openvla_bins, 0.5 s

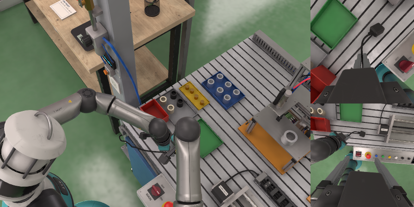R 86 183 1021, 1 50 87, 59 70 -41, 80. L 70 204 1294, 27 51 82, -10 86 -50, 5. Camera 1279, -1 -50 -87

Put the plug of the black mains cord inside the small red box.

128 128 128 128 128 128 255 110 92 91 126 89 68 1
